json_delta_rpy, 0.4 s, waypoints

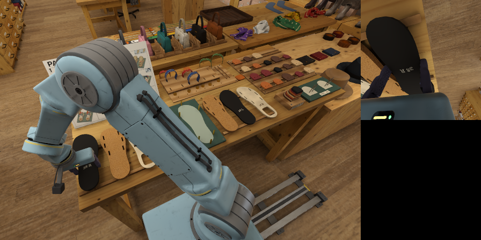R 398 371 36, 0 1 -100, 4 100 1, 64. Base. Camera 9 151 626, 58 -28 -77, -43 -90 0

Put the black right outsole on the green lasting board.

{"arm": {"position": {"x": 0.5, "y": -62.8, "z": 50.3}, "rotation": {"roll": -0.1, "pitch": 0.0, "yaw": 0.2}, "grip": 0.78}}
